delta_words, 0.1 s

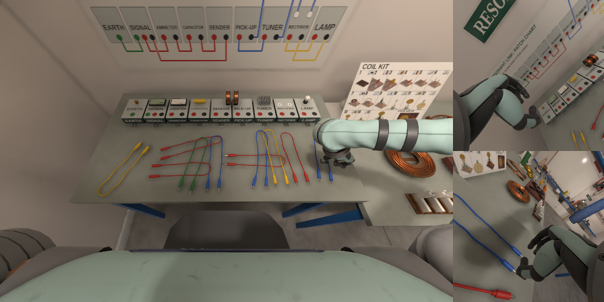R 375 495 230, 0 100 0, 98 0 -21, 12, tips 14 22 91, 14 56 92, 5 37 62. L -302 90 366, 0 100 0, 0 0 -100, 11, tips 14 -22 91, 14 -56 92, 5 -37 62. Base. Head 0 55. Camera 578, 0 87 50, 100 0 0

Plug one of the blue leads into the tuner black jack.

R down 7 close 1i500499500m499500500 L right 0 open 1t500500500i500499500m501500500 B500500500 E500499
